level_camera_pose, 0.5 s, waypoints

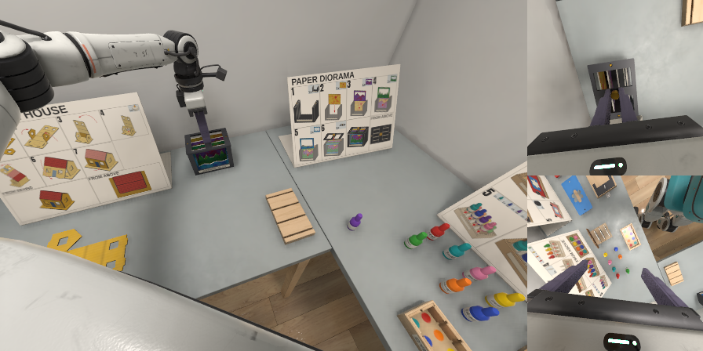R 454 131 35, 0 100 0, -95 0 31, 128. L -191 407 520, 1 100 0, 31 0 -95, 18. Base. Head 18 49. Camera 527, 0 76 65, 100 0 0
R613533259500600500405500531128 L452602380501600500531500405018 B500500500 E500500

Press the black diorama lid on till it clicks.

L452602380501600500531500405000
